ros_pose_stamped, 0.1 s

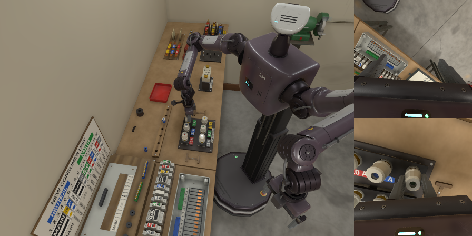R 345 -272 79, 0 0 -100, -29 -96 0, 33. L 403 481 470, 0 0 -100, 0 100 0, 110. Base. Camera 771 594 1249, -24 -59 -77, -90 43 -5
right_pose: {position: {x: 0.3448, y: -0.2722, z: 0.0789}, orientation: {x: -0.989, y: 0.145, z: -0.001, w: 0.000}}
right_gripper: {position: 0.0334}
left_pose: {position: {x: 0.4034, y: 0.4808, z: 0.4703}, orientation: {x: 0.000, y: -1.000, z: 0.001, w: 0.001}}
left_gripper: {position: 0.1100}
base: {forward: 0.0000, left: 0.0000, turn_left: 0.000}

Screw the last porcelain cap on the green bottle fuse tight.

right_pose: {position: {x: 0.3445, y: -0.2723, z: 0.0785}, orientation: {x: -0.927, y: 0.376, z: 0.000, w: -0.001}}
right_gripper: {position: 0.0006}
left_pose: {position: {x: 0.4035, y: 0.4807, z: 0.4704}, orientation: {x: 0.000, y: -1.000, z: 0.001, w: 0.000}}
